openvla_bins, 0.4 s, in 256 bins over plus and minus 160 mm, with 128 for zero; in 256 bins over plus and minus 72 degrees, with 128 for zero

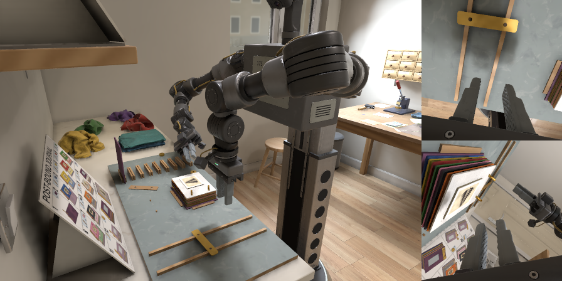R -76 62 1017, 19 56 -80, 77 -60 -23, 14. L 39 158 761, 1 93 36, -47 -32 82, 31. Base. Camera 1371, -1 -93 -36

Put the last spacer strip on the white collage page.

114 134 122 138 87 143 32 128 128 128 128 128 128 71 128 128 128
